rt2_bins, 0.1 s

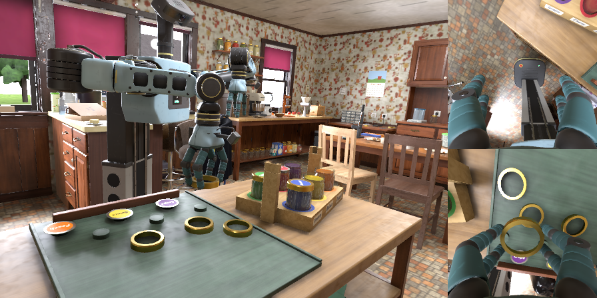R 365 -401 128, -1 0 -100, -35 -94 1, 56, tips 19 -36 131, 19 36 131, -19 35 131, -19 -36 131. L 320 102 259, 0 0 -100, 0 -100 0, 112, tips 19 66 131, 19 -66 131, -19 -66 131, -19 66 131. Base. Camera 587 -1066 340, -25 95 -19, 96 27 5

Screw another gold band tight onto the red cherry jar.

0 138 143 133 128 127 152 161 128 128 128 128 128 128 128 128 128 128 128 128 128 128 128 128 128 128 0 128 128 128 128 128 128 128 128 128 128 128 128 128 128 128
